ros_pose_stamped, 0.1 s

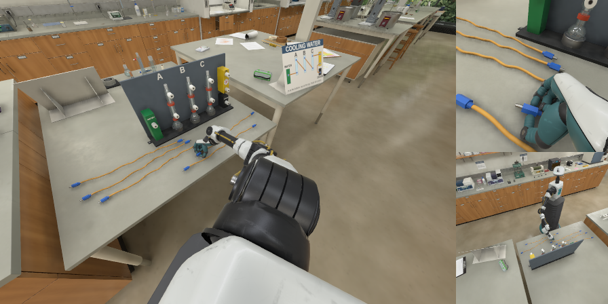R 438 -526 -4, 13 46 -88, 97 -26 0, 8, tips 18 28 106, 18 58 108, 6 44 74, -10 40 66, -22 39 60. Base. Head -64 49. Camera 36 -76 709, 27 -59 -76, -90 -44 2
pose: {position: {x: 0.4377, y: -0.5258, z: -0.0036}, orientation: {x: -0.768, y: -0.590, z: -0.197, w: 0.150}}
gripper: {position: 0.0082}
thumb: {thumb_x: 0.0175, thumb_y: 0.0276, thumb_z: 0.1058}
index: {index_x: 0.0184, index_y: 0.0580, index_z: 0.1078}
middle: {middle_x: 0.0065, middle_y: 0.0436, middle_z: 0.0742}
ring: {ring_x: -0.0099, ring_y: 0.0397, ring_z: 0.0658}
little: {little_x: -0.0215, little_y: 0.0388, little_z: 0.0595}
base: {forward: 0.0000, left: 0.0000, turn_left: 0.000}
head: {pan: -1.118, tilt: 0.849}

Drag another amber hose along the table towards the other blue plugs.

pose: {position: {x: 0.4361, y: -0.5249, z: -0.0058}, orientation: {x: -0.769, y: -0.589, z: -0.197, w: 0.152}}
gripper: {position: 0.0000}
thumb: {thumb_x: 0.0191, thumb_y: 0.0469, thumb_z: 0.0978}
index: {index_x: 0.0219, index_y: 0.0417, index_z: 0.0966}
middle: {middle_x: 0.0065, middle_y: 0.0436, middle_z: 0.0712}
ring: {ring_x: -0.0099, ring_y: 0.0397, ring_z: 0.0628}
little: {little_x: -0.0205, little_y: 0.0388, little_z: 0.0565}
base: {forward: 0.0000, left: 0.0001, turn_left: 0.000}
